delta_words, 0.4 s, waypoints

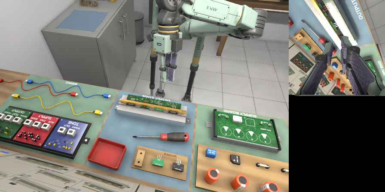R 73 447 481, 1 94 -33, 71 23 67, 15. Camera 622, -1 75 66, 100 1 0

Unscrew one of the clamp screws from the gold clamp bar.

R right 37 down 28 near 36 tipnear 3 cw 35 tipright 13
